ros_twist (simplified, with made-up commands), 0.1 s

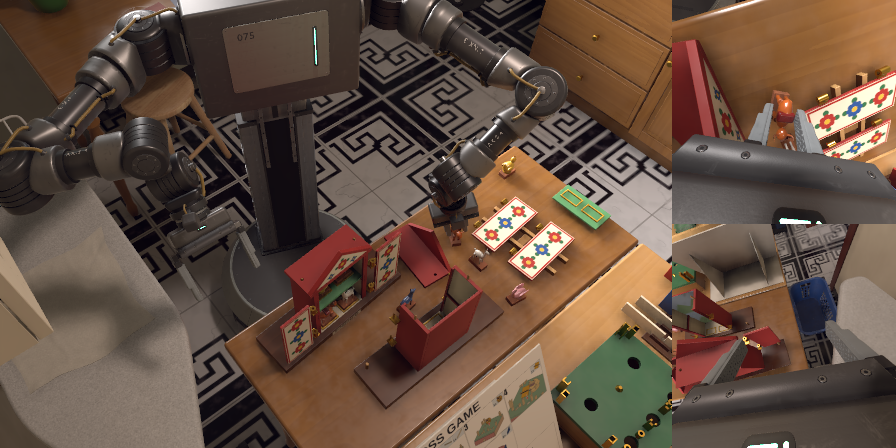R 542 -205 341, 66 24 -71, 34 -94 0, 110. L 379 364 46, -4 24 -97, 12 96 24, 31. Base. Camera 1151 -151 1314, -56 15 -82, 27 96 -1

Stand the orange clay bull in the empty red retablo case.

right_twist: {linear: {x: 0.000, y: 0.000, z: 0.000}, angular: {x: 0.00, y: 0.00, z: 0.00}}
right_gripper: {position: 0.110}
left_twist: {linear: {x: 0.000, y: 0.000, z: 0.000}, angular: {x: 0.00, y: 0.00, z: 0.00}}
left_gripper: {position: 0.014}
cmd_vel: {linear: {x: 0.000, y: 0.000}, angular: {z: 0.00}}
